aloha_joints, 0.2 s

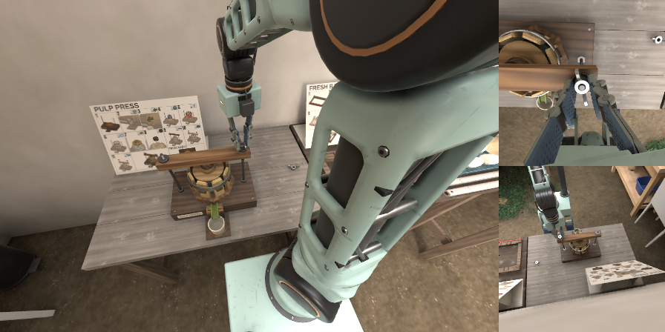R joints -38 4 -30 112 2 65 -8, 412 65 273, 0 -1 -100, 28 -96 1, 22. Torso joints 338. Base. Camera -5 121 668, 62 -12 -78, -19 -98 0
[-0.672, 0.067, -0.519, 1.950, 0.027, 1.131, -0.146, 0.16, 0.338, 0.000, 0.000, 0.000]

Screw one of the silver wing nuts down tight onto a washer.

[-0.678, 0.068, -0.528, 1.949, 0.032, 1.132, 0.282, 0.10, 0.338, 0.000, 0.000, 0.000]
